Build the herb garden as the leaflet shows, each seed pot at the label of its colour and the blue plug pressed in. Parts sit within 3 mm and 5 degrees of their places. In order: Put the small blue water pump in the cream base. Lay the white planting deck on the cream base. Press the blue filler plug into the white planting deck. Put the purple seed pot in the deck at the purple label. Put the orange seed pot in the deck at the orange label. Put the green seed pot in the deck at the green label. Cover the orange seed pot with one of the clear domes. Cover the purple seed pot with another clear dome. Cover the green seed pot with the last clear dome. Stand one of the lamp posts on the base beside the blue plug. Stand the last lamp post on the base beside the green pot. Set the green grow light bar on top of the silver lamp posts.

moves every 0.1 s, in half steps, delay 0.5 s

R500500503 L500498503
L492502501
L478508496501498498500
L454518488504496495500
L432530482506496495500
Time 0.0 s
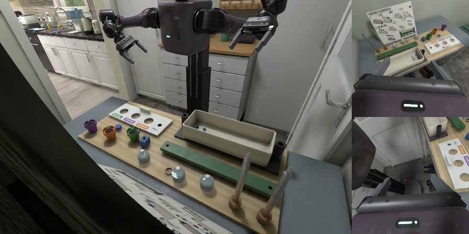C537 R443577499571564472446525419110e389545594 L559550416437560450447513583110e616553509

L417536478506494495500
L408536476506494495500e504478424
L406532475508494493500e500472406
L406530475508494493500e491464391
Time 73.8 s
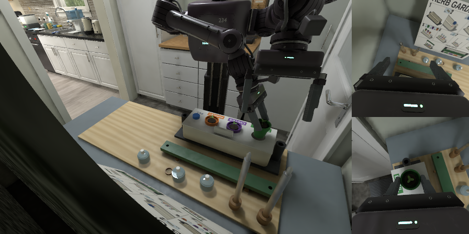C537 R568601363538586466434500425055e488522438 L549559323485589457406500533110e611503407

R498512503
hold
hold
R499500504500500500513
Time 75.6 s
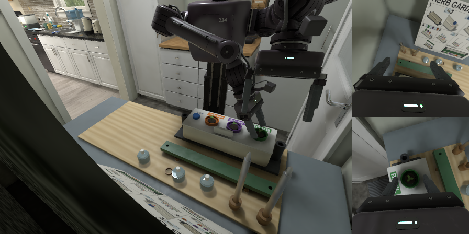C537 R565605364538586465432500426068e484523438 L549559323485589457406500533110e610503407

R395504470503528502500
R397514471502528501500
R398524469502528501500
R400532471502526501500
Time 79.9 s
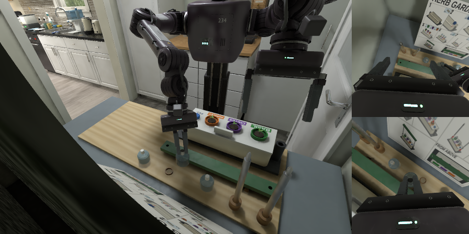C537 R500605348507589455401499484013e463523444 L548559324485589457406500533110e611503407

R556468582
R558482583
R558496583e510486500
R551506573e512490497
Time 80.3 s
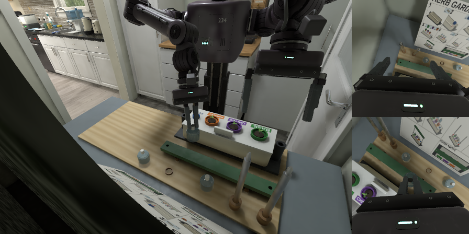C537 R509593360507589455401499484013e460515448 L548559324485589457406500533110e611503407

R541514558e513500492
R522520534e509508492
R506524512
R500516503
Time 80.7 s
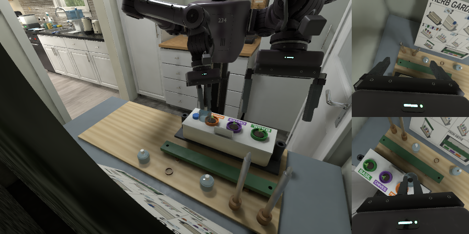C537 R522587377507589455401499484013e459510451 L548559324485589457406500533110e611503407

hold
R498498503
hold
hold
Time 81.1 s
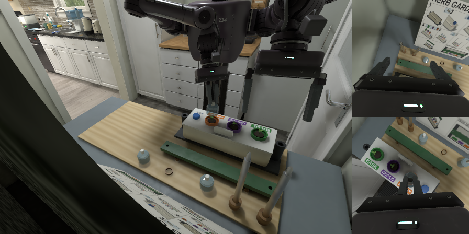C537 R529591387507589455401499484013e461509451 L549559324485589457406500533110e610503407

hold
R499506502
R500514500
R502518501
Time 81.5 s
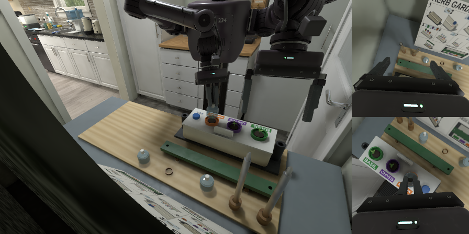C537 R529593387507589455401499484013e461510450 L548559324485589457406500533110e611503407

R500516503
R498516503
R498516503
R499516502
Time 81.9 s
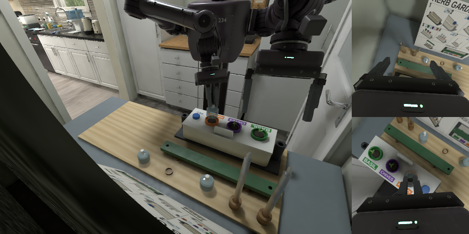C537 R529594387507589455401500484013e461510450 L548559324485589457406500533110e611503407

R500512503
R499508504
R499502504
hold
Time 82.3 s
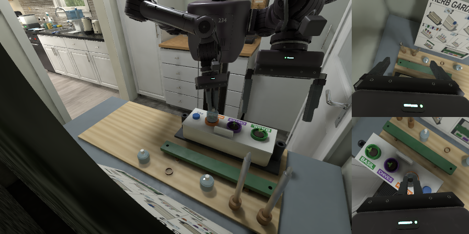C537 R529598387507589455401500484013e461513449 L548559324485589457406500533110e611503407

hold
R498500503500500500518
hold
hold
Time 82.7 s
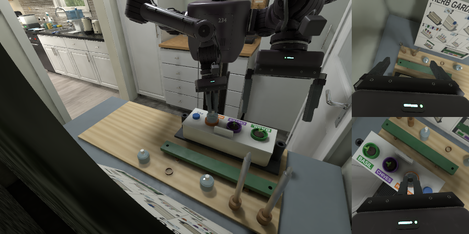C537 R529600386507589455401499484013e462514448 L549559323485589457406500533110e611503407

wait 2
R500498503
R501490506
R498474509
R482468507500502500500
R455474497500506500500
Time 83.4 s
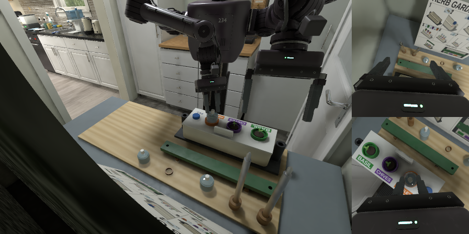C537 R529600387507589455401499484031e462514448 L548559323485589457406500533110e611503407

R431490486501510498500
R412512474503512500500
R405526467503514500500
R405530464503514500500e471516516
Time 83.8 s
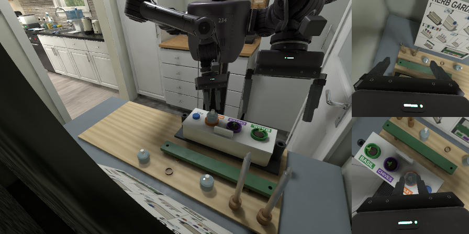C537 R529597387507589455401499484031e461513449 L549559323485589457406500533110e611503407

R406528465502514501500
R407526468502514501500
R407528468500514500500
R405528467500514500500
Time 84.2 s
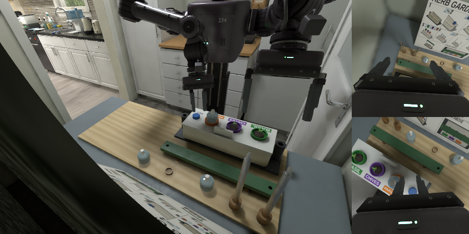C537 R510598382503590456400500494031e451514455 L548559324485589457406500533110e610503407

R405528467503514500503
R406528465503514500500
R414526468500512500500
R423522473500512500500
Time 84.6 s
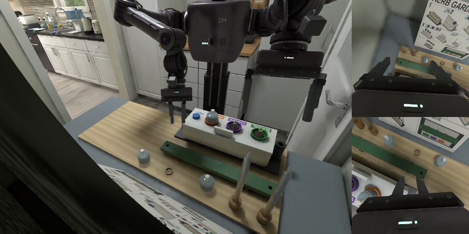C537 R490604374498590457400500504031e446518458 L548559324485589457406500533110e611503407

R440516480500510500500
R460510487500506500500
R478506493
hold
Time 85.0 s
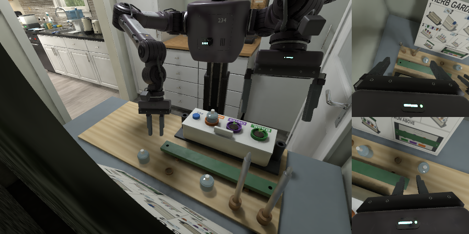C537 R471610366495591459401500513031e444522458 L548559323485589457406500533110e611503407

hold
hold
R500496503
hold
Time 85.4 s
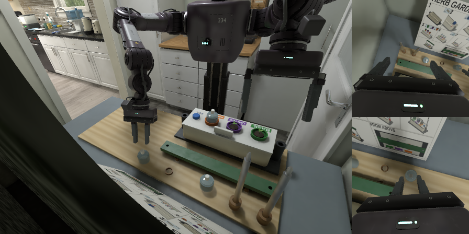C537 R459614362493592460402501519034e444525458 L548559324485589457406500533110e611503407

R500496503
R503496502
hold
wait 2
R499510502
